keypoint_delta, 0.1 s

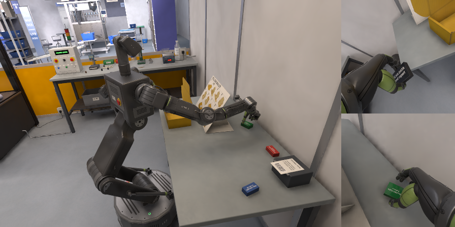R 472 701 1141, -16 96 22, 83 1 56, 66, tips 15 6 125, 24 87 126, 6 87 126, -10 40 66, -21 39 59. L -231 619 1610, 1 100 0, -95 1 -30, 44, tips 16 -17 125, 24 -76 126, 7 -76 126, -10 -43 55, -22 -42 50. Base. Camera 1530, -4 47 88, 100 8 0

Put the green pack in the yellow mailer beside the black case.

R499523499501500501501500500t500500500i500500500m500500500r500500500l500500500 L500500500514499504485499495t502471493i499512498m499516496r500500500l500500500 B500500500
